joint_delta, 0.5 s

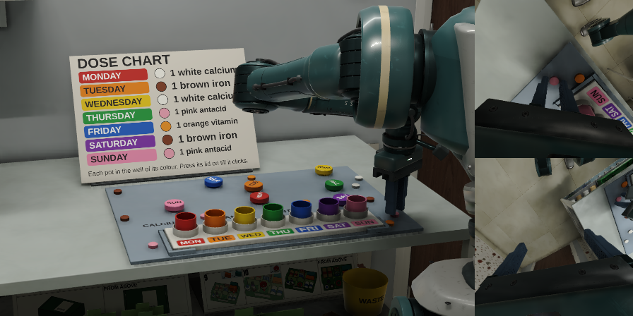R joints 95 40 -84 114 -83 96 -105, 396 -129 239, 0 0 -100, 0 100 0, 110. L joints 69 39 -93 110 -112 80 -55, 391 129 30, 1 -1 -100, -79 61 -1, 22. Torso joints 414. Base. Camera -1117 333 641, 94 7 -32, 8 -100 1

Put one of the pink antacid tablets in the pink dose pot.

R500500500499500500500500 L493497496492493492498493 B500500500
